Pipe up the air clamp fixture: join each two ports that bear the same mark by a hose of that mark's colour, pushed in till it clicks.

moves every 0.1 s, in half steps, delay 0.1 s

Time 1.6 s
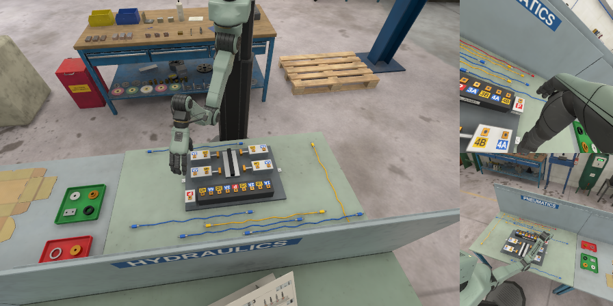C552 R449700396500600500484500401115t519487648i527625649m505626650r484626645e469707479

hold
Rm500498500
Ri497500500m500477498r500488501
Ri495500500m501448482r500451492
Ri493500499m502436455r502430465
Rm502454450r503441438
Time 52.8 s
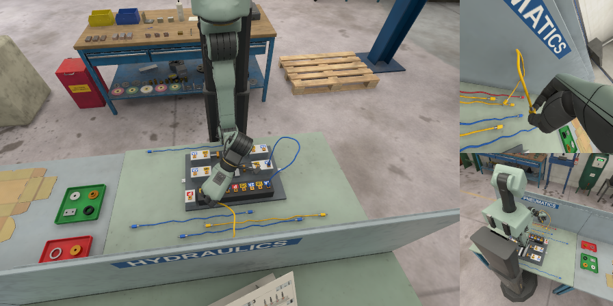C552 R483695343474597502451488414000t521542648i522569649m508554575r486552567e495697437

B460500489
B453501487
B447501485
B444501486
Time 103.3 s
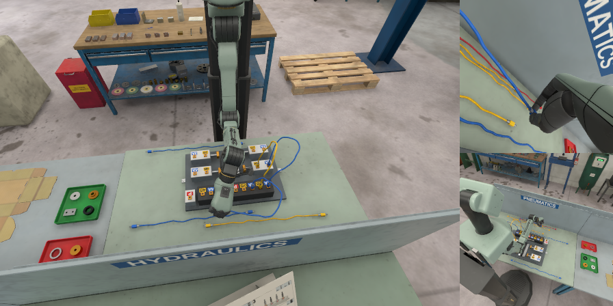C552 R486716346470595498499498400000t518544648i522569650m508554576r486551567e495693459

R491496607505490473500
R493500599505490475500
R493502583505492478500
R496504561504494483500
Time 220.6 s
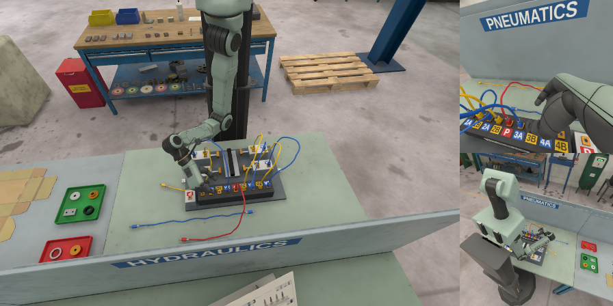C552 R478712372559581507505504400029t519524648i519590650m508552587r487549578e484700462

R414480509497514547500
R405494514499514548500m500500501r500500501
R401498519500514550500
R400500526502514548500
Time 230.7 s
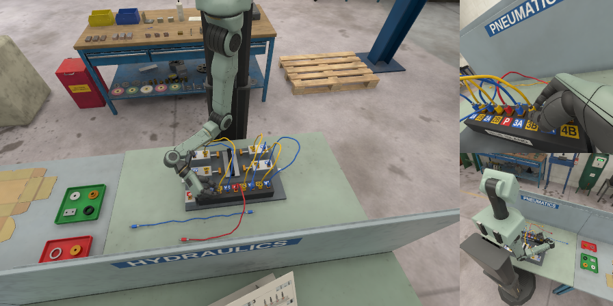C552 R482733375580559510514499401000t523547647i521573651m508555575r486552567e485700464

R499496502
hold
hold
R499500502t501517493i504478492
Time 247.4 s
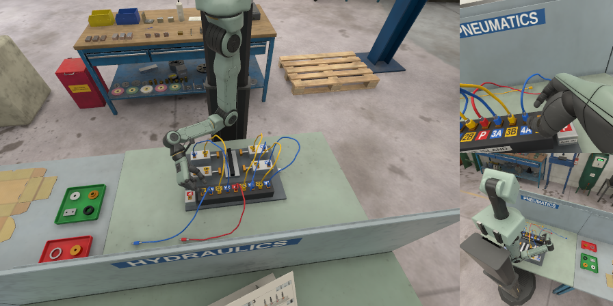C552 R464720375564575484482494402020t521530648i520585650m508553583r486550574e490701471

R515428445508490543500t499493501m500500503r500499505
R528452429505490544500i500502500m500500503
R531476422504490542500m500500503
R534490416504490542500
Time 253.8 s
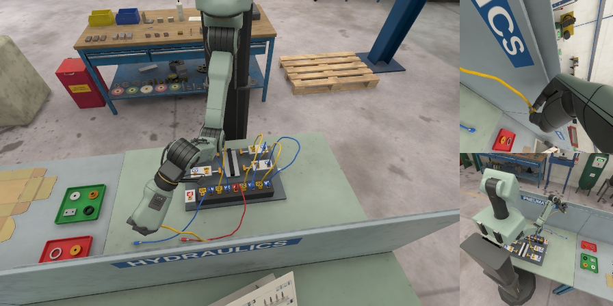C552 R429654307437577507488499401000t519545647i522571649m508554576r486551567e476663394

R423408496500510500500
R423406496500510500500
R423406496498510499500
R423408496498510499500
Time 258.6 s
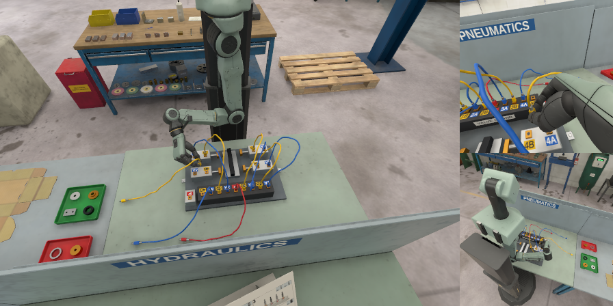C552 R462720405569570482476499403000t521544648i522570649m508554576r486551567e505700477

R510546503t505533484i507464481
R500526500
hold
hold
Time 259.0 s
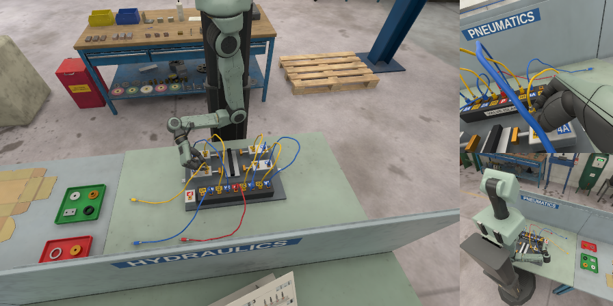C552 R465728406573566485479500402000t521544648i522570649m508554576r486551567e505700478

hold
hold
hold
hold
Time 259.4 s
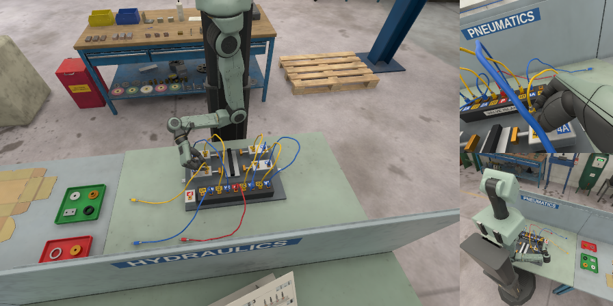C552 R465728406573567485479500402000t521544648i522570649m508554576r486551567e505700478

R499506502496500502500
R499514502493500505500
R497514500493500505500
R499514502493500505500
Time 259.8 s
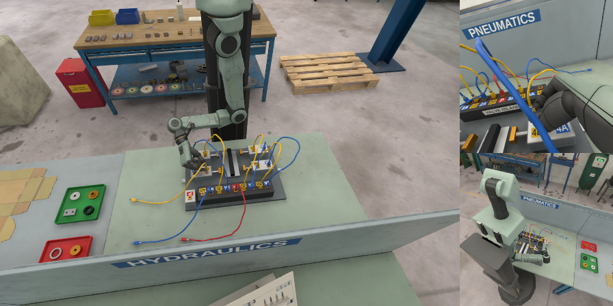C552 R464730406571568483479497402000t521544648i522570649m508554576r486551567e506700478

R499514502
R502512501
R502514501
R503516503
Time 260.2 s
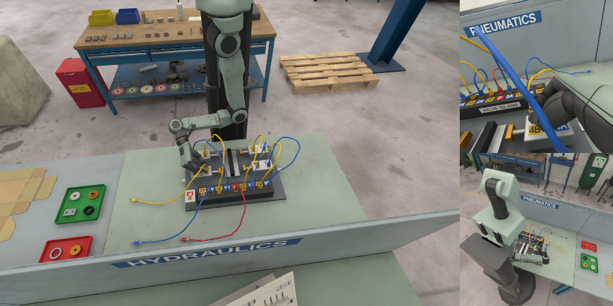C552 R464733406570569481479494402000t521544648i522570649m508554576r486551567e507700478

R503514503
Rt504533485
hold
hold
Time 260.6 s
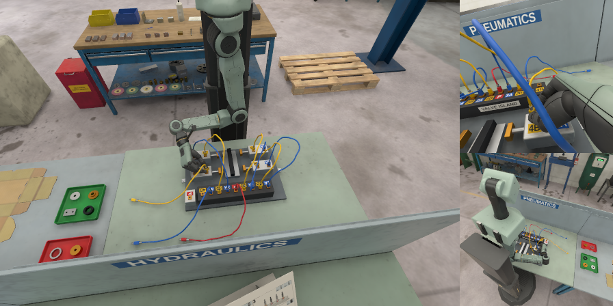C552 R464734406570568480479494402000t522545648i522570649m508554576r486551567e507700478

hold
hold
hold
hold
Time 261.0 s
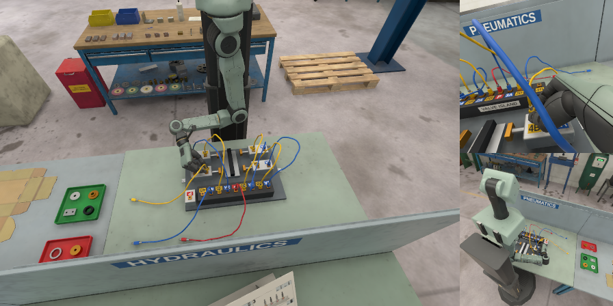C552 R464734406570568480479493402000t521545648i522570649m508554576r486551567e507700478

hold
hold
hold
R502498501
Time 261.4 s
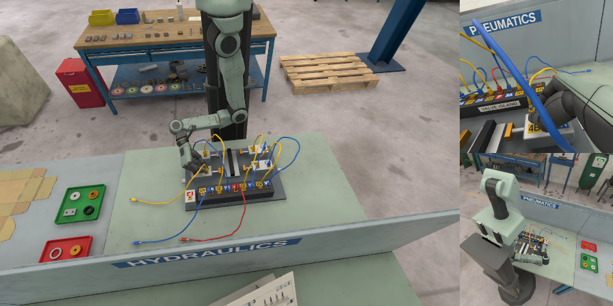C552 R464734406570568480479493402000t521545648i522570649m508554576r486551567e507700478

R503488500
R501480498
R498478499
R497488500
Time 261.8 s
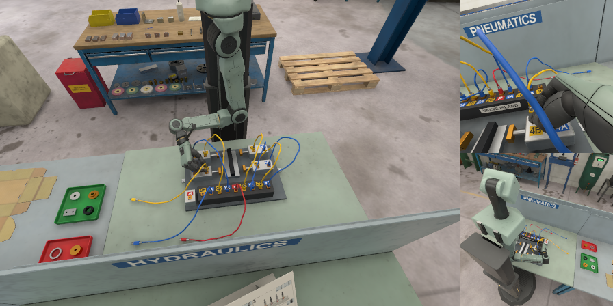C552 R464731406570569481479494402000t520544648i522570649m508554576r486551567e507700478

hold
hold
hold
hold
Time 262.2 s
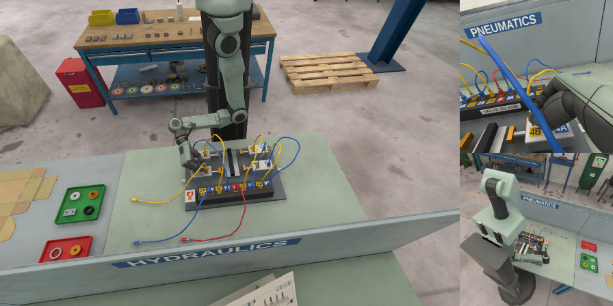C552 R464731406570569481479494402000t520544648i522570649m508554576r486551567e507700478

hold
hold
hold
hold
R501498498500492500500
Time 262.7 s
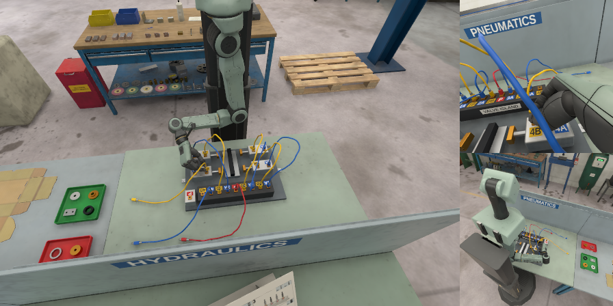C552 R464731406570569481479494402000t520544648i522570649m508554576r486551567e507700478

R500498497500482500500
R498500496500474500500
R498500496500472500500
R498500496500478500500
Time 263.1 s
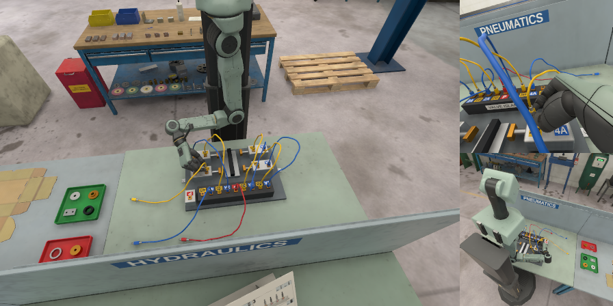C552 R464730406572569492494494400000t520544648i522570649m508554576r486551567e498701475

R498500499500484500500
R500498500
R500498500500498500500
hold
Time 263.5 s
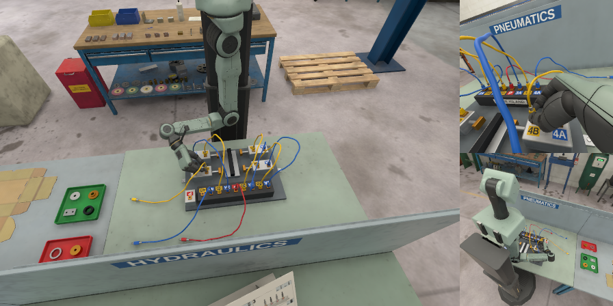C552 R464730406573569499504494400000t520544648i522570649m508554576r486551567e495701474

hold
R503506497504500501500
R502512494509500502500
R501514496507500501500
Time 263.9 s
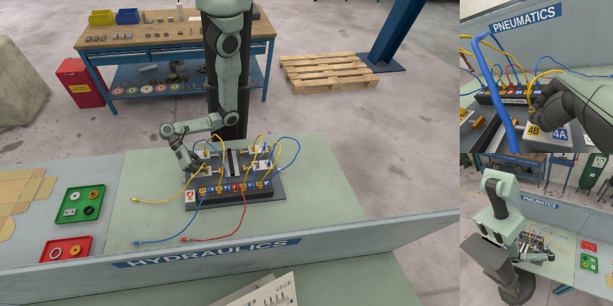C552 R464732406572569501504498400000t520544648i522570649m508554576r486551567e494701474

R501512498
hold
R501502498
R503504500
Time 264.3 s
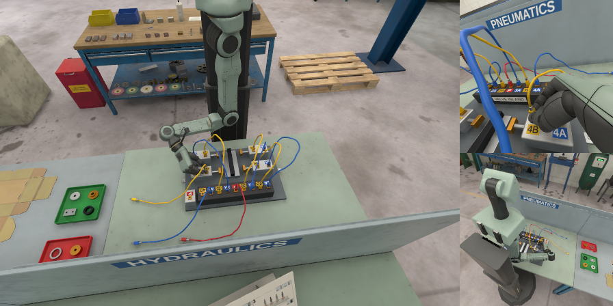C552 R464733405572569502504499400000t521544648i522570649m508554576r486551567e494701473

R504502501
R503502503
R502504504
R499504504
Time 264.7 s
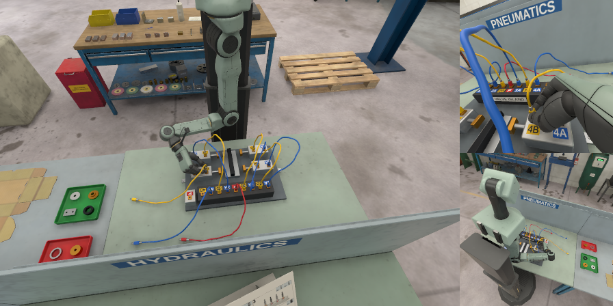C552 R464733405572569502504499400000t521544648i522570649m508554576r486551567e495701474

R497502503t503533485i507463481
R498502499
R500504497
R502510501
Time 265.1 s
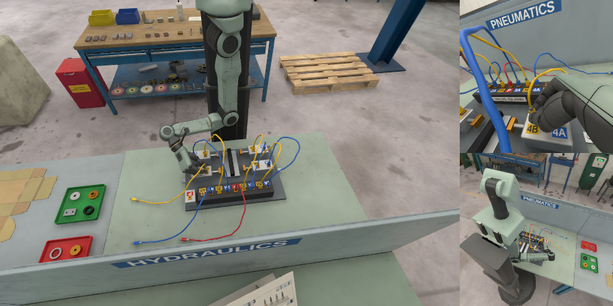C552 R464733405572569502504499400000t520544648i522570649m508554576r486551567e494701473

R505516504
R505516504
hold
hold
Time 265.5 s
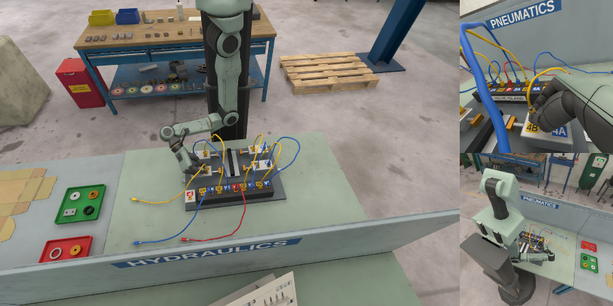C552 R464734406573569502504499400000t520544648i522570649m508554576r486551567e494701473

R506516505
R508524506
R508526509t504536483i506466483
R510528513
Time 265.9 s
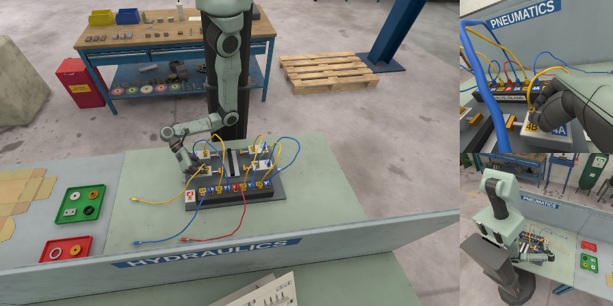C552 R464736406572569501504498400000t521545648i522571649m508554576r486551567e495701474

R512524510
R513522506
R512522505
R510524503
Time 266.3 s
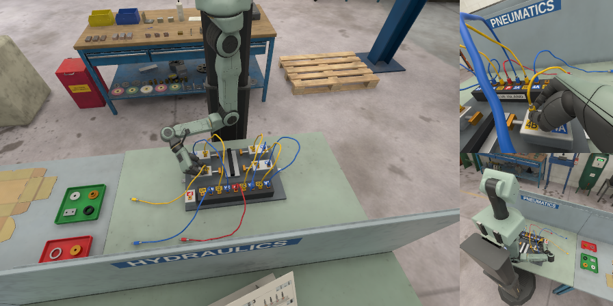C552 R464736406572569501504498400000t523547647i522573650m508554576r486551567e495701474

R509524505
R506524508
R509524508
R512522507
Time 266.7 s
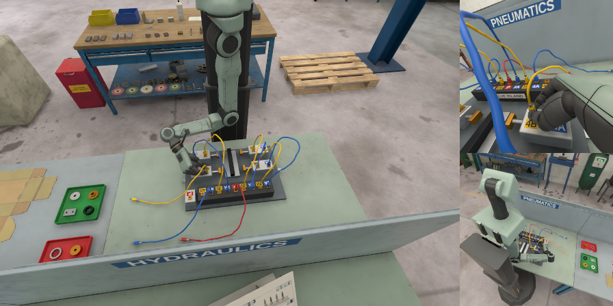C552 R464737407573569501504497400000t525548646i522574650m508554576r486551567e494701473

hold
hold
R506510502
R502502501
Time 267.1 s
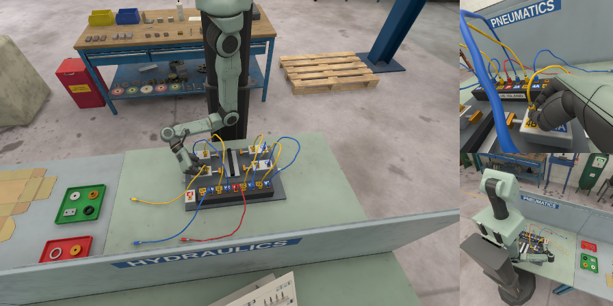C552 R464737407573569501504498400000t524549646i522574650m508554576r486551567e495701474

R500500500
R500498500
hold
hold
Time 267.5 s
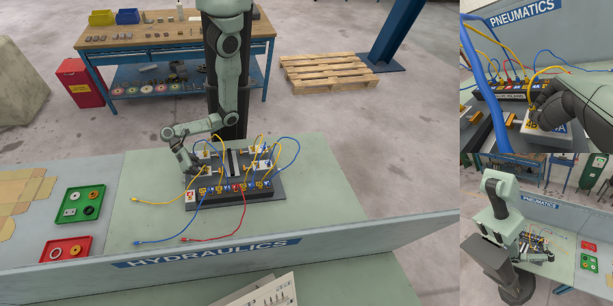C552 R464736406572569502504499400000t523548647i521574650m508554576r486551567e494701474

R499502502t501524489i505470487
Rt500508497i501489497
R496500502t500499500i499500500
R494494501i498500500
R484488500t499499500i499500500
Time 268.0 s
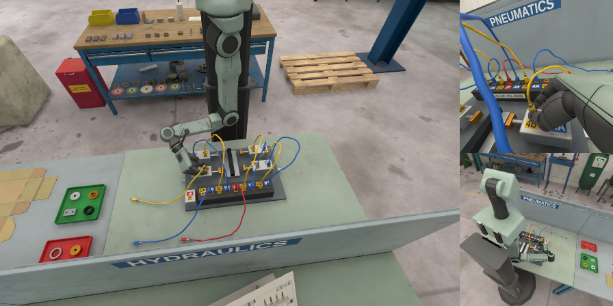C552 R463736407572569502504499400000t524547647i521576651m508554576r486551567e494701473

R476480501i500500499
R473470501497506503500t500497500i500502499
R473460501492516509500t498490501i499506499m500500502r500498504
R475438502487522515500t498485502i499508500m500499508r500497507
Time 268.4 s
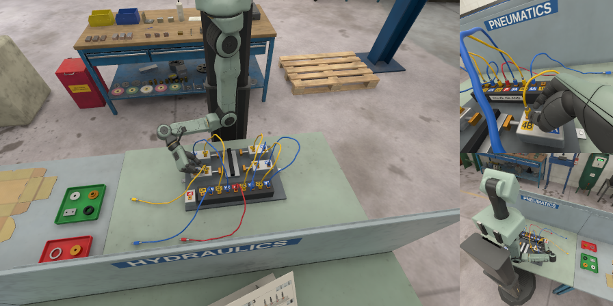C552 R458731406571571498500497400002t523545647i521578650m508554576r486551567e493701473

R473416504485526518500t498484502i499509500m500500508r500498509
R479400501483528520500t498485501i499510500m500500504r500499507
R486392498481526520500t499488500i500508500m500500503r500500505
R490388497479520519500m500499506
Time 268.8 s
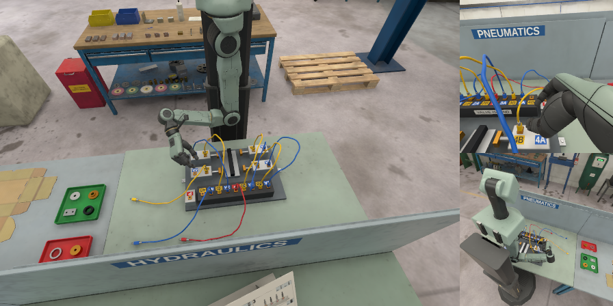C552 R453715406559578479484486402024t520528649i520588650m508553583r487549577e498701474

R491386498482514516500i500501500
R490386497481510513500r500500501
R485388493481506513500
R472398487486504514500
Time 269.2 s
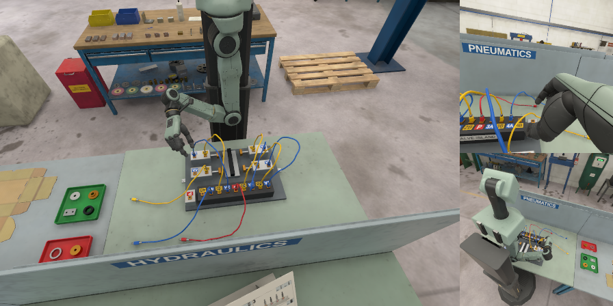C552 R449686405543581459474467409032t520521648i520592650m508552589r487549579e495701473

R454412480490504518500
R430446468499506523500
R409478456508506528500
R402494449514508530500
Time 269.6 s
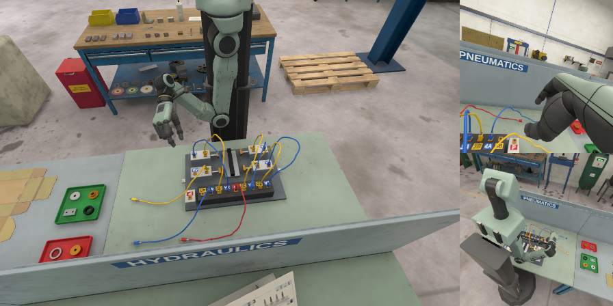C552 R436671399528585455477461411033t520521648i520592650m508552589r487549580e475699467

R400498448516510531500
R400498451518508531500
R400498451520508529500
R400498448521506531500
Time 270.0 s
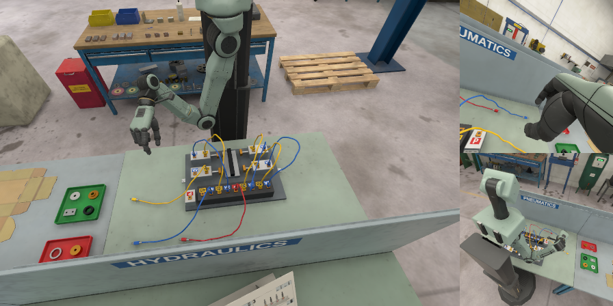C552 R413670388506594466480468407033t520521648i520592650m508552589r487549580e457694457

R400502448523506529500
R402508449525504526500
R408520452528502526500
R433556462528502526500
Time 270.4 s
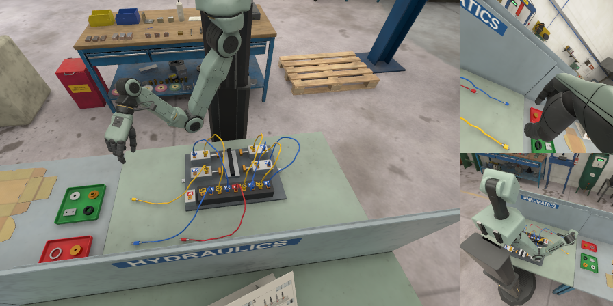C552 R393671379488598481482479404033t520521648i520592650m508552589r487549580e448687447

R461592475525504526500
R482610487521504525500
R492616491515504528500
R495620493512504533500
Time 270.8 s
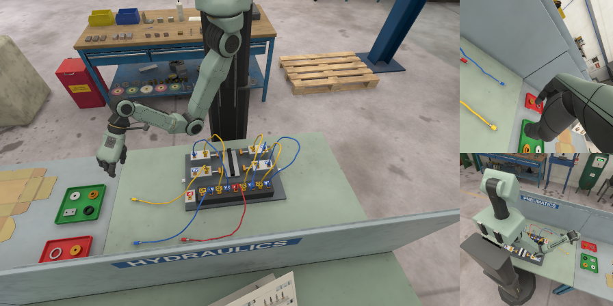C552 R381691374469595502482496402033t520521648i520592650m508552589r487549580e456690445

R497620495509504533500
R495622496506504534500
R494620495504504532500
R497612495504504527500
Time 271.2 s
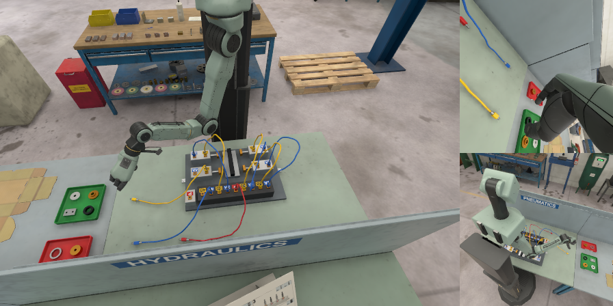C552 R378717372447585509479497402033t520521648i520592650m508552589r487549580e471697453

R498598496502502523500
R498574499502500517500
R502550501
R502528501500500503500
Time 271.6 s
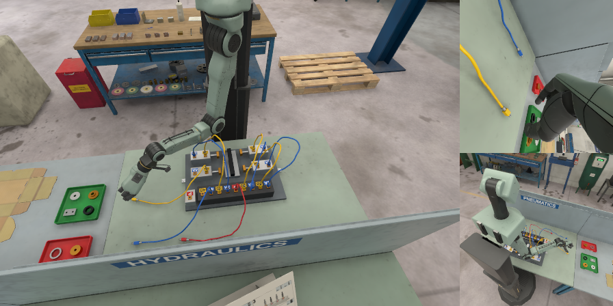C552 R377733372437576512477496403033t520521648i520592650m508552589r487549580e476698456

hold
hold
hold
hold
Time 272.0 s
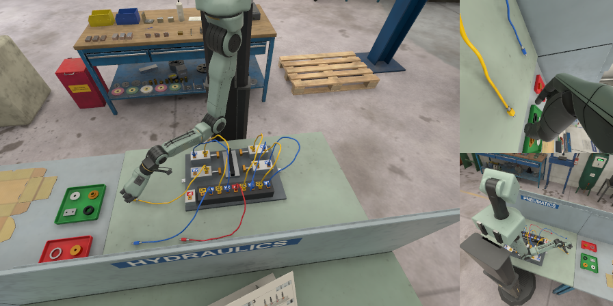C552 R377737372436576512477496403033t520521648i520592650m508552589r487549580e477699457

R499530502502496501500t500502500i500498500
R497556503500492503500t500506500i500494500
R497562503500492503500t499509500i500491500
R497554503500492503500t499511500i500490500
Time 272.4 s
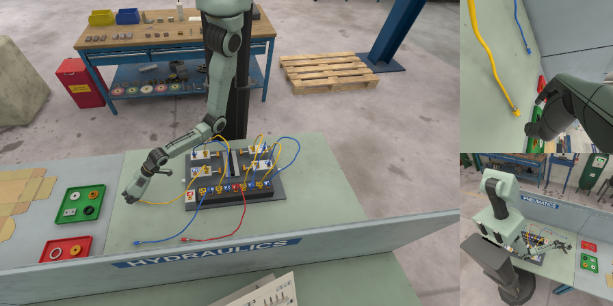C552 R376745372434575510481496402027t520524649i520588650m508552589r487549580e477699458

R500544503t500510500i501489500
R502534501t500510500i501489500
R500520500t500510500i501489500
R500512500t500508500i501494500
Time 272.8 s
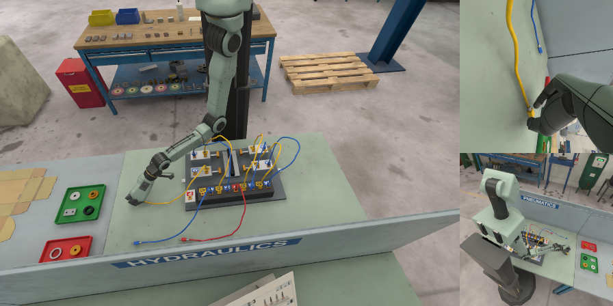C552 R376754372433574508484496401008t519537649i521575650m508552589r487549580e477699458

Rt501503500i501496500
Rt501505498i501493498
Rt503518493i504479492m500500497r500500497
Rt504530487i506468485m500500496r500500496
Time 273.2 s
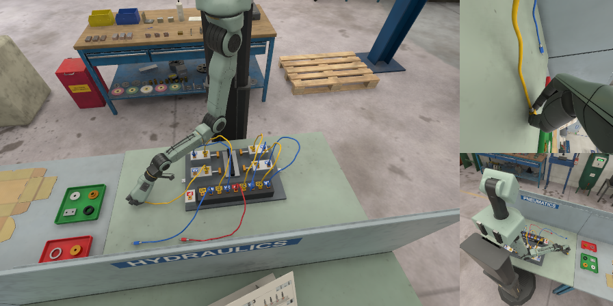C552 R376754372433574508484496401001t519541648i521571650m508552589r487549580e477699458

hold
Rt504530487i506466483m500500496r500500497
Rm500500496r500500497
R502506501t505528488i506468484m500500496r500500497
